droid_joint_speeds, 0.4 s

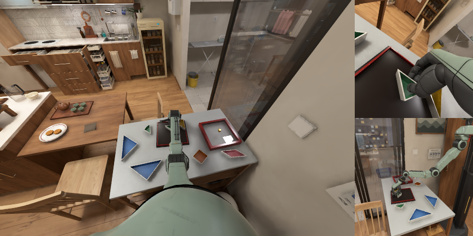R joints -14 35 62 3 -63 -6, 769 202 37, -4 -2 -100, 94 33 -5, 14, tips 19 39 148, 30 72 150, 8 72 150, -13 49 74. Torso joints 717. Base. Camera 109 16 848, 68 14 -72, 20 -98 0

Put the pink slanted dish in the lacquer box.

[0.00, 0.01, 0.19, 0.00, -0.19, 0.01, 0.88, 0.000, 0.003, -0.001, 0.000, 0.002, 0.000, 0.000, 0.000, 0.000, 0.000, -0.001, 0.008, 0.000, 0.000, 0.000, 0.000]
